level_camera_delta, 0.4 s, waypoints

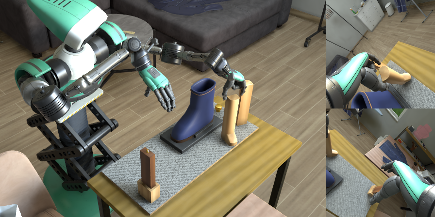R -12 863 1119, 0 100 0, 80 0 -59, 96, tips 15 -12 123, 21 106 124, 4 106 125, -13 107 122, -28 104 102. L 295 985 1310, 0 100 0, -92 0 -40, 45, tips 15 -5 125, 15 -87 125, 6 -44 74, -10 -41 66, -21 -39 60. Camera 1239, 0 63 78, 100 0 0

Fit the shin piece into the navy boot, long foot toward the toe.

R500500500 L498519499500500500490t500495500i500508500m500500501r500500500l501500500
